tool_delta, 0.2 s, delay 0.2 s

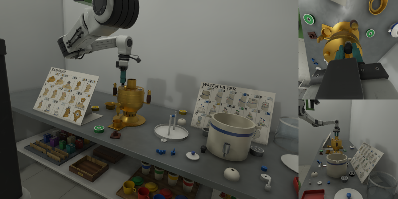R -141 224 1126, 0 100 0, -4 0 100, 26. Base. Camera 469, 2 28 96, 100 -9 0

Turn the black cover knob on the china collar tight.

R500499500500500602494 B500500500
